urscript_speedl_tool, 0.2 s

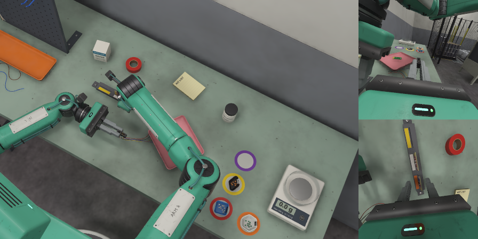R -81 1434 737, -4 95 30, 46 -25 85, 40. L -119 1397 594, 88 0 -47, -47 0 -88, 9. Camera 1494, 6 91 42, 100 -6 0

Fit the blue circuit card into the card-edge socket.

speedl(in_tool([0.006, -0.005, 0.071, 0.00, 0.00, 0.00]), a=5) # right
rq_move(200) # right
speedl(in_tool([0.000, 0.000, 0.000, 0.00, 0.00, 0.00]), a=5) # left
rq_move(254) # left
